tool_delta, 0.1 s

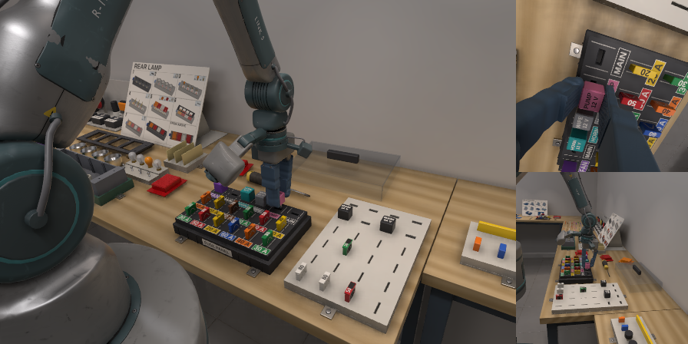R -5 449 661, -3 100 -5, -57 -6 -82, 25. Base. Camera 504, -5 49 87, 100 9 0

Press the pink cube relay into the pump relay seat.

R499500504500500500476 B500500500
